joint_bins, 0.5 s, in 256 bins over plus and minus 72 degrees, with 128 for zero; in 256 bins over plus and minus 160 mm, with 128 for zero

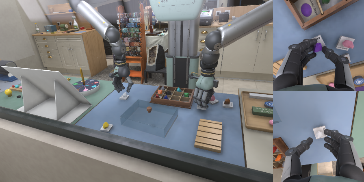R joints 84 46 -124 117 -56 -21 -106, 375 -234 861, 0 0 -100, -13 -99 0, 32, tips 0 -25 145, 23 23 146, 0 24 146, -23 23 146. L joints 69 45 -109 113 -63 -26 123, 371 203 839, 0 -1 -100, -86 51 0, 20, tips 0 18 145, 23 -12 146, 0 -20 148, -23 -12 146. Torso joints 857. Base. Camera 1168 245 1310, -80 -40 -45, -41 91 -9

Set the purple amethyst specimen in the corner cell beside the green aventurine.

128 128 128 128 128 128 127 64 128 128 128 128 128 128 128 128 128 128 128 128 129 129 129 130 126 129 130 11 128 128 128 128 129 128 128 130 128 128 129 128 128 128 128 128
